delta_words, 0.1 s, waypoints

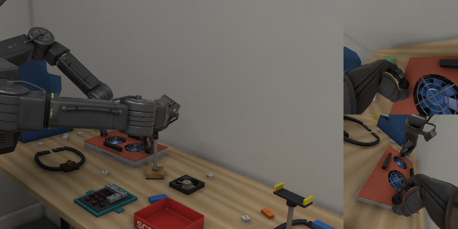R -67 586 1389, -1 100 0, -52 0 85, 30, tips 12 18 104, 19 61 106, 5 60 105, -8 34 56, -18 33 50. L -247 586 1540, 0 100 0, 20 0 -98, 30, tips 13 -18 104, 20 -61 105, 5 -60 105, -8 -34 55, -18 -33 50. Base. Camera 629, 1 31 95, 100 -3 0

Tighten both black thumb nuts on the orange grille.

R right 1 tipaway 0 close 6t501504501i500495500m500495500r500500500l500500500 L tipaway 0 close 4t500497500i500504500m500504500r500501501l500500500 B500500500
